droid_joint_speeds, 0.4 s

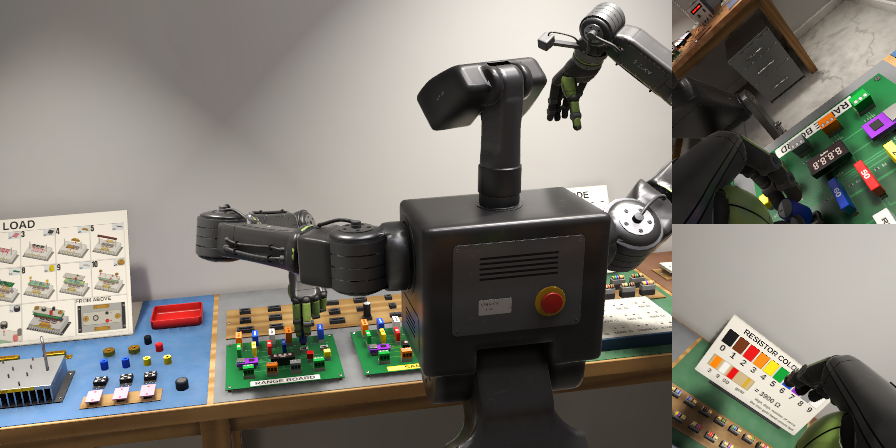R joints 133 57 -82 99 -85 102 -138, 424 -284 469, 0 0 -100, 100 0 0, 96, tips 15 -12 123, 21 106 124, 4 106 125, -13 107 122, -28 104 102. L joints 86 47 -101 84 113 -106 -141, 401 292 63, -3 -1 -100, 100 2 -3, 9, tips 15 -34 124, 24 -57 125, 6 -59 125, -10 -43 56, -22 -41 51. Torso joints 445. Base. Camera -997 371 753, 94 -11 -31, -13 -99 -5

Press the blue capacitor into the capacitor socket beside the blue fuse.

[0.00, 0.00, 0.00, 0.00, 0.00, 0.00, 0.00, 0.00, 0.000, 0.000, 0.000, 0.000, 0.000, 0.000, 0.000, 0.000, 0.000, 0.000, 0.000, 0.000, 0.000, 0.000, 0.000, -0.05, -0.01, 0.00, -0.02, -0.02, 0.05, 0.00, 1.00, 0.000, 0.000, 0.000, 0.000, 0.000, 0.000, 0.000, 0.000, 0.000, 0.000, 0.000, 0.000, 0.000, 0.000, 0.000, 0.000, 0.000, 0.000, 0.000]
